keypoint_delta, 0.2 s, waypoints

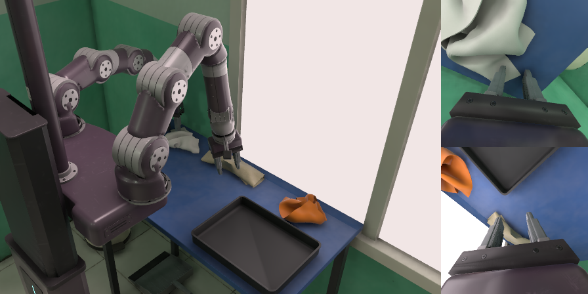R 37 891 1158, 12 98 12, -95 15 -28, 49. L -180 1027 1588, 5 100 -2, -91 5 42, 38. Base. Camera 1041, 1 58 82, 100 -1 0

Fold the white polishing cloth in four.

R501500501 L503503498506499498488501506 B500500500
